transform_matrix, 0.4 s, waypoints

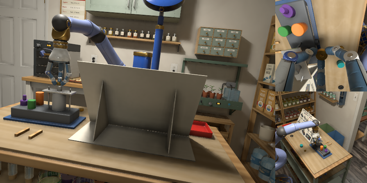R 556 -39 160, 0 -1 -100, -96 29 -1, 21, tips 0 -18 146, 18 9 146, -15 8 145. Base. Camera 1144 658 313, -87 -45 -18, -47 88 11
matrix: -0.291 -0.957 0.003 0.556 -0.957 0.291 -0.007 -0.039 0.006 -0.005 -1.000 0.160; gripper: 0.021; thumb: 0.000 -0.018 0.146; index: 0.018 0.009 0.146; middle: -0.015 0.008 0.145
base: 0.000 0.000 0.000

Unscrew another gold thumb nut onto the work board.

matrix: -0.824 -0.567 0.002 0.486 -0.567 0.824 0.002 -0.065 -0.003 0.000 -1.000 0.090; gripper: 0.005; thumb: 0.000 -0.008 0.142; index: 0.006 0.000 0.139; middle: -0.007 0.005 0.141
